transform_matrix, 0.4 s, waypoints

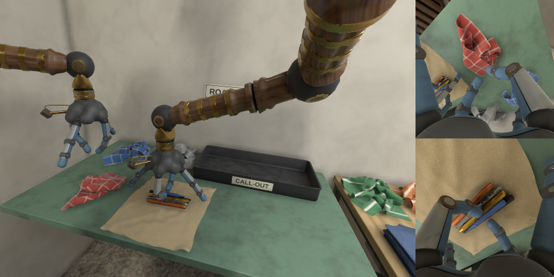R 525 85 22, 0 0 -100, 100 6 0, 21, tips 0 -20 163, 138 0 164, 0 20 162, -138 0 164. L 509 360 158, 0 -1 -100, -18 98 0, 18, tips 0 19 179, 146 0 158, 0 -19 179, -143 0 160. Base. Camera -42 -196 485, 90 22 -36, 26 -96 6
right matrix: -0.059 0.998 0.001 0.525 0.998 0.059 0.002 0.085 0.002 0.001 -1.000 0.022; gripper: 0.021; thumb: 0.000 -0.020 0.163; index: 0.138 0.000 0.164; middle: 0.000 0.020 0.162; ring: -0.138 0.000 0.164
left matrix: -0.984 -0.178 -0.003 0.509 -0.178 0.984 -0.006 0.360 0.004 -0.005 -1.000 0.158; gripper: 0.018; thumb: 0.000 0.019 0.179; index: 0.146 0.000 0.158; middle: 0.000 -0.019 0.179; ring: -0.143 0.000 0.160
base: 0.000 0.000 0.000

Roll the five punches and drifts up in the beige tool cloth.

right matrix: -0.048 0.999 -0.002 0.525 0.999 0.048 0.003 0.085 0.003 -0.002 -1.000 0.023; thumb: 0.000 -0.021 0.163; index: 0.147 0.000 0.157; middle: 0.000 0.021 0.162; ring: -0.146 0.000 0.157
left matrix: -0.986 -0.164 -0.008 0.508 -0.164 0.986 0.000 0.359 0.008 0.001 -1.000 0.158; thumb: 0.000 0.018 0.178; index: 0.145 0.000 0.158; ring: -0.146 0.000 0.157
base: 0.000 -0.001 0.000
